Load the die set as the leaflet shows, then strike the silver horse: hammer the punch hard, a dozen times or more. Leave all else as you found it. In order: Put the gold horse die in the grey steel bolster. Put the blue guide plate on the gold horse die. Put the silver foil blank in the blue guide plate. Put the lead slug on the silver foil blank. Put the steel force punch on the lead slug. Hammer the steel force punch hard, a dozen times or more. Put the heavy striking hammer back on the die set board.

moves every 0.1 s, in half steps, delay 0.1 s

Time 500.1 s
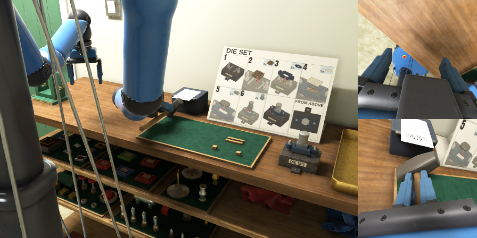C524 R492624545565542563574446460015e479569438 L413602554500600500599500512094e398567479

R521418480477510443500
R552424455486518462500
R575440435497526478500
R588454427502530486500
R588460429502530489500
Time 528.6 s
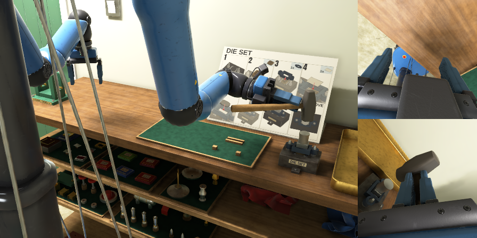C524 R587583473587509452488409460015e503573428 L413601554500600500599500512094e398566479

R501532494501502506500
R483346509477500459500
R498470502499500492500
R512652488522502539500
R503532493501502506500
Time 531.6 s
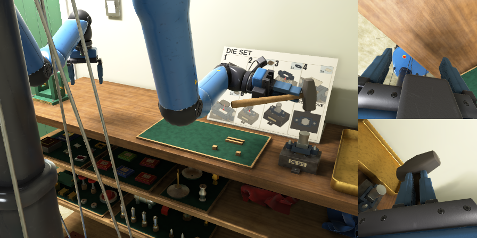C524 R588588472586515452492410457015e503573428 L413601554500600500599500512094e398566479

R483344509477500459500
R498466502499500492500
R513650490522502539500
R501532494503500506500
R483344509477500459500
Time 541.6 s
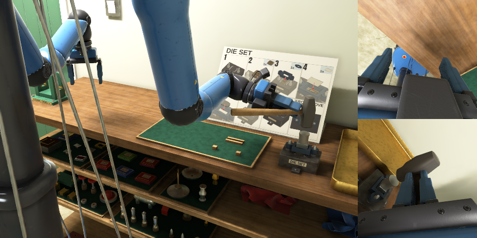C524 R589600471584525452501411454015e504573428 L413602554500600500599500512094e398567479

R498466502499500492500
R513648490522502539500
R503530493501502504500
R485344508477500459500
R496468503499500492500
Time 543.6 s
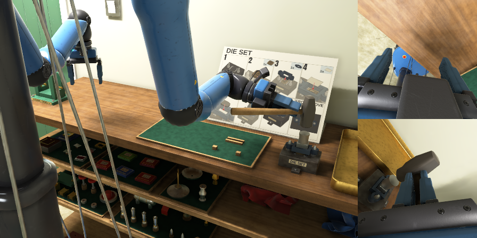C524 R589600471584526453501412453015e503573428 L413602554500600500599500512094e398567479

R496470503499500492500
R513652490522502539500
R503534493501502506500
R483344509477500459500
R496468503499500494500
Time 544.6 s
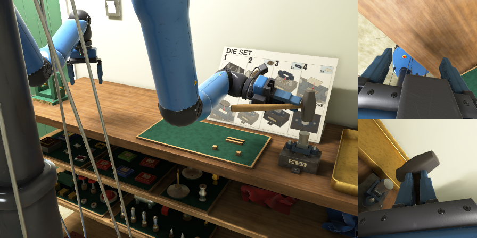C524 R587583473587509452488409460015e503573428 L413601554500600500599500512094e398566479

R503534493501500506500
R483346509477500459500
R496468503499500494500
R511650490522502539500
R501532494501502506500
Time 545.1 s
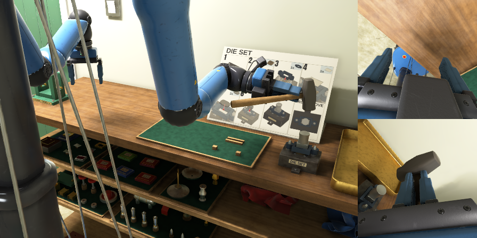C524 R588588472587515453492410457015e502573428 L413601554500600500599500512094e398566479

R485346508477500459500
R498470502499500492500
R510652488522500539500
R501532494503500506500
R485346508477500459500
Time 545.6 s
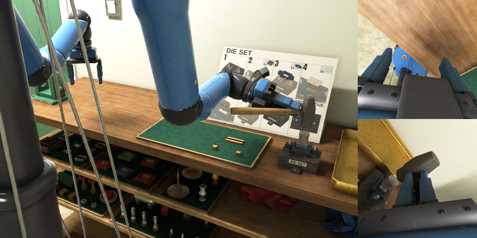C524 R589600471585525453500411454015e503573428 L413601554500600500599500512094e397567479

R496470503497500492500
R511652490522502539500
R501534494503502506500
R481324509474500452500
R481330509477500455500
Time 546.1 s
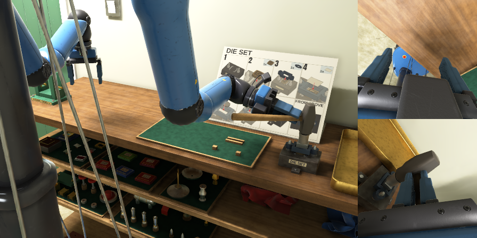C524 R588590472587514452492409458015e502573428 L413602554500600500599500512094e397567479

R488434500
R496488499
hold
R502520500503500504500
R517636491520500533500
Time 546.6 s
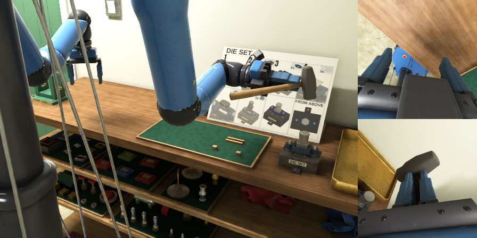C524 R586575473587500451480409465015e502573428 L413601554500600500599500512094e397566479

R522712486531500556500
R501536494506500509500
R481342509479498459500
R496464503498500490500
R513648490522502539500
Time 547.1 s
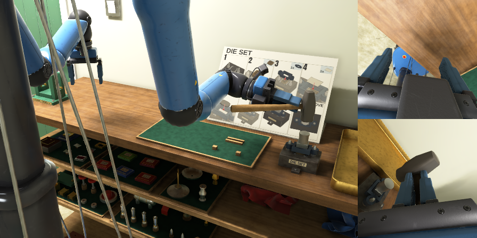C524 R587583473587510452488409459015e503573428 L413601554500600500599500512094e398566479

R503532493501500506500
R485344508477500459500
R496468503499500492500
R511648490522500539500
R501530494501500506500
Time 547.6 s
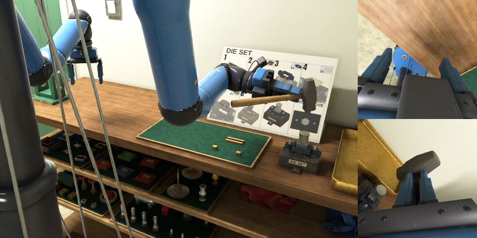C524 R588595471586520453497411455015e503573428 L413602554500600500599500512094e398567479

R483344511477500459500
R498468502499500492500
R513650490522502539500
R501530494501502506500
R483344509477500459500
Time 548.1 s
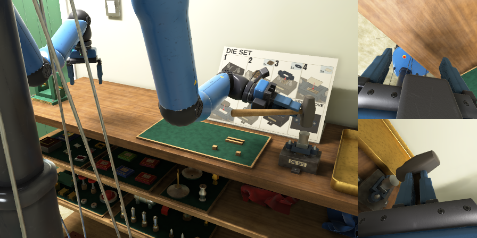C524 R589600471584524452500411454015e503573428 L413601554500600500599500512094e397567479

R496468503499500492500
R513650490522500539500
R501530494503500506500
R483344509479500459500
R498468502499500492500
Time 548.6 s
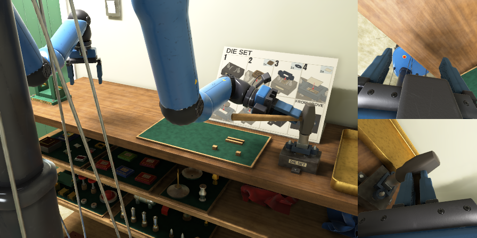C524 R588596471585520452497410456015e503573428 L413601554500600500599500512094e397567479

R512650488522502539500
R501532494501500506500
R483344511477498459500
R497468505499500492500
R513652490522502539500
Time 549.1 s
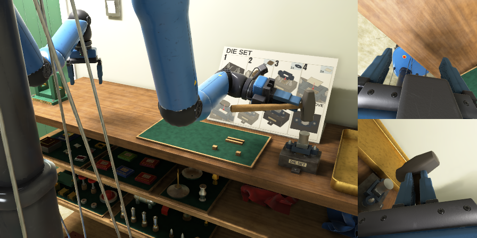C524 R587583473587510452488409460015e503573428 L413601554500600500599500512094e398566479

R503532493501502506500
R483344509477500459500
R496470503499500494500
R512650488525500541500
R503530493503500506500
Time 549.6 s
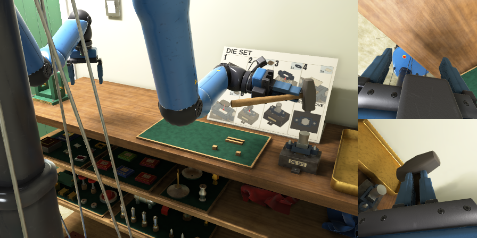C524 R587588472586515452493410457014e503573428 L413601554500600500599500512094e398566479

R483344509477500459500
R494468503497500492500
R511650490522502539500
R503532493501502506500
R485344506477500459500
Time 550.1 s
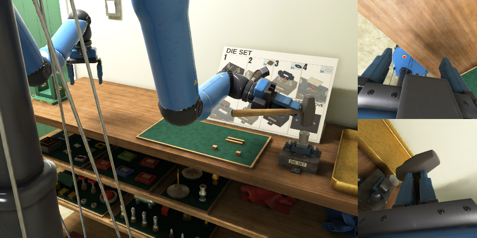C524 R589600471584525452500411454015e503573428 L413601554500600500599500512094e397567479

R496468503499500492500
R510652488522500539500
R501532494501500506500
R483344509477500459500
R496470503499500492500
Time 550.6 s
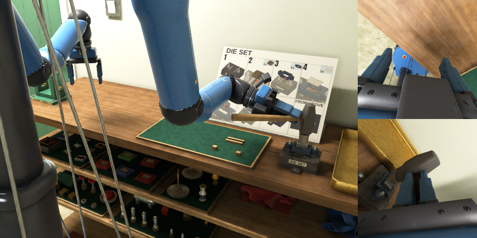C524 R588590472586516452494409458015e502573428 L413601554500600500599500512094e397567479

R512652488522502539500
R503532493503502506500
R483344509479500459500
R496470503499500494500
R513652490523500541500
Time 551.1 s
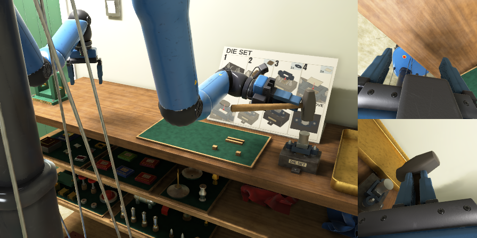C524 R587584472587510452489409460015e502573428 L413601554500600500599500512094e397567479

R501532494501500506500
R481322509474500452500
R480330511479500455500
R486434502491502481500
hold
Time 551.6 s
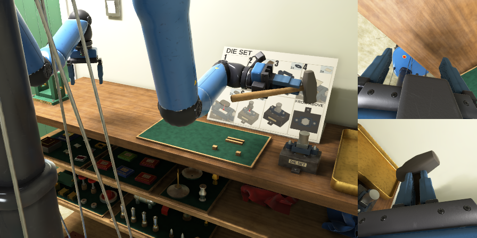C524 R586575473587501451481409464015e502573428 L413602554500600500599500512094e398567479

hold
R519636491520498535500
R526728486534500559500
R503548493504502512500
R482344511477500459500
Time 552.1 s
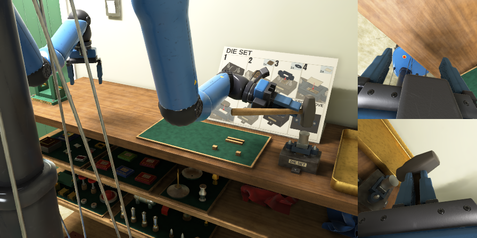C524 R589600471584526453501412453015e503573428 L413602554500600500599500512094e397567479

R494466501499500492500
R510648488522500539500
R503530493501500506500
R485346508477500459500
R499470504499500494500
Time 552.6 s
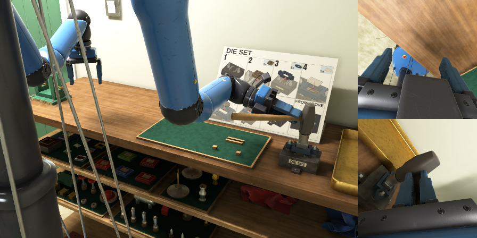C524 R588596471585520452497410456015e503573428 L412602554500600500599500512094e397567479

R513650490522500539500
R501530494503500506500
R483346507479500459500
R496468503499500492500
R511650490522502539500
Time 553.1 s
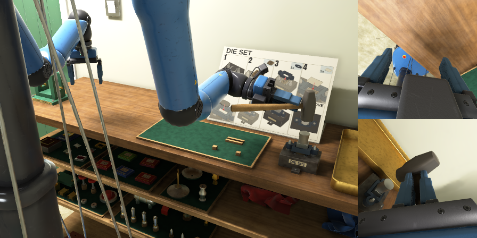C524 R587583472587510452488409459015e503573428 L413601554500600500599500512094e398566479

R503532493501500506500
R485344508477500459500
R496468503499500494500
R511650490522500539500
R501532494501500506500
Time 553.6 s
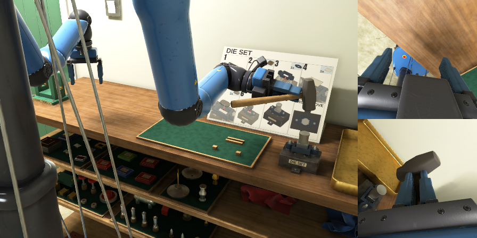C524 R588594472586521453497411455015e503573428 L413602554500600500599500512094e398567479

R481322509474500453500
R481330509479500455500
R488434502491502481500
R496488499
hold
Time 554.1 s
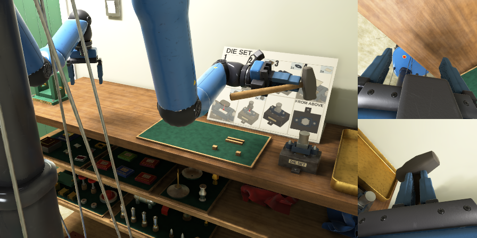C524 R586575472587500451480409464015e502573428 L413602554500600500599500512094e398567479

R496498503
R476506516500492498500
R451514534502484500500
R429520548502478502500
R416522560502474502500
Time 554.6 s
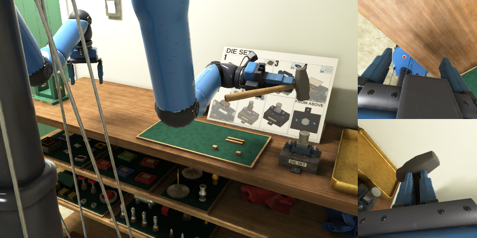C524 R581577476590501457483409463015e500574427 L413601554500600500599500512094e398567479

R413528563502472502500
R413530565505470503500
R413530565505470503500
R413530565503472504500
R413530565501472506500
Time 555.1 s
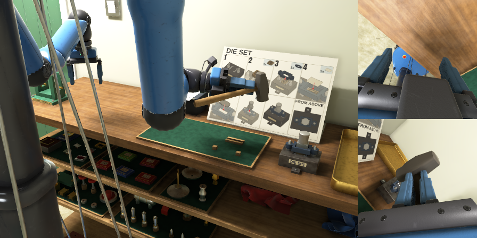C524 R554586496599507485500410457015e492574425 L413602554500600500599500512094e398566479

R413528567503470506500
R413528567503470504500
R413530567503470504500
R413530567503472506500
R415530566501472506500
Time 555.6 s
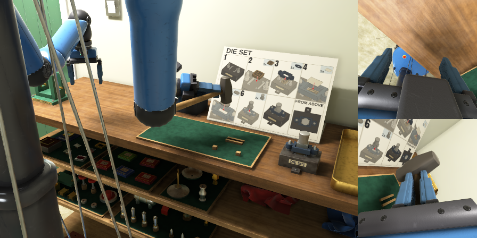C524 R533595513599512511516411457015e487573428 L413602554500600500599500512094e398566479

R416528568501470504500
R416528568501470504500
R415528566501472506500
R413530567501472506500
R416532568501470508500
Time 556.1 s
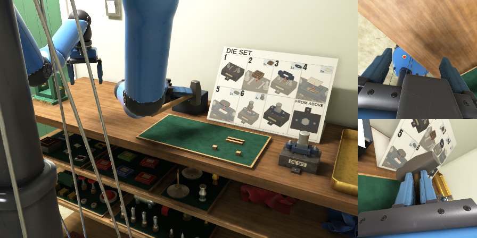C524 R509604531591518537532412464015e480570437 L413602554500600500599500512094e398567479

R421536565504472514500
R441550548513478528500
R460560531519486542500
R482552513518494540500
R498534500518498534500
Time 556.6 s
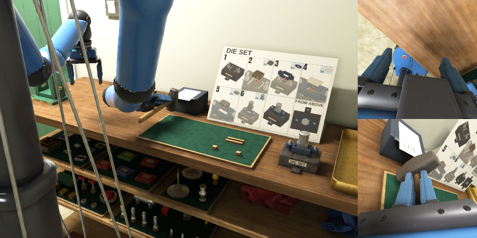C524 R491618546575532558558425467015e475566444 L413602554500600499599500512094e398567479

R511518492520500535500
R517508489525500543500
R520506487530500550500
R524508484531500556500
R524512484532502560500
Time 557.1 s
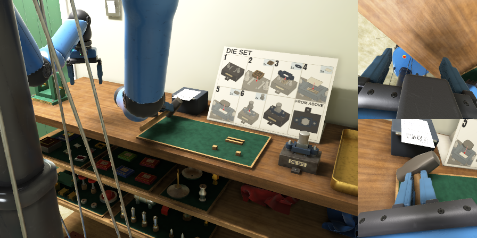C524 R493624545557546568582463456015e482572433 L413601554500600500599500512094e398566479

R522514486534502559500
R518516489534502557500
R517516489531500554500
R513514492528500546500
R509512494522502537511
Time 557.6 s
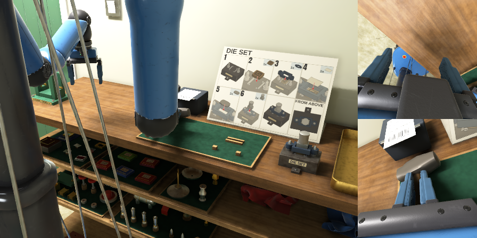C524 R499629542527547584584532455015e490576416 L413602554500600500599500512094e398567479

R504506497513500520500
hold
hold
hold
hold
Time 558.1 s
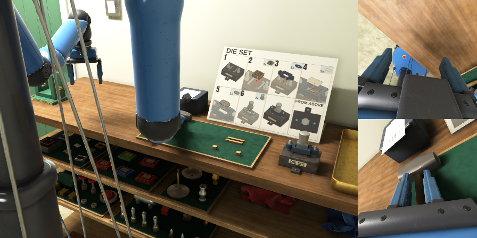C524 R500630541521543588578546459026e491576415 L413601554500600500599500512094e398566479

hold
hold
R502484489
R507464479
R513442468
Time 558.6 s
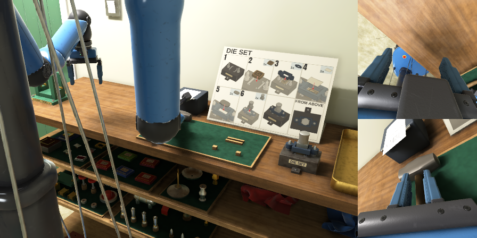C524 R501627539522543588579546458026e491576412 L413602554500600500599500512094e398567479

R516424459498502500534
R517418455
R516422459
R513438470500500500500
R509458480
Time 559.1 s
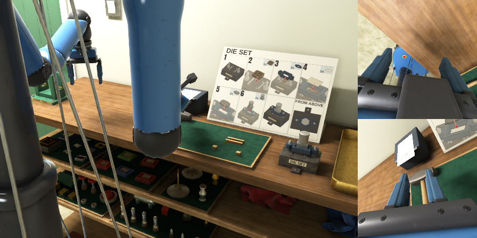C524 R505607528522544587578545457047e491577397 L413601554500600500599500512094e398566479

R504480489500500500500
hold
hold
hold
R500498500
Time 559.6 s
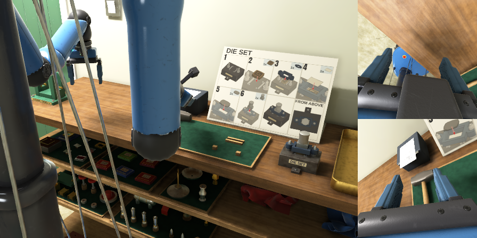C524 R505604527522544587578545457060e491576396 L413601554500600500599500512094e398566479

hold
hold
hold
hold
hold
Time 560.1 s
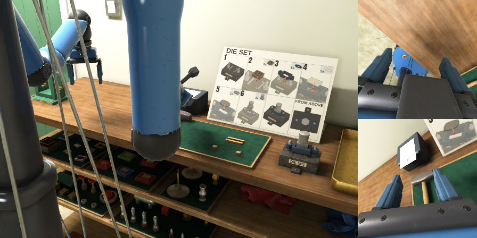C524 R505604527522544587578545457060e491576396 L413601554500600500599500512094e398567479

done
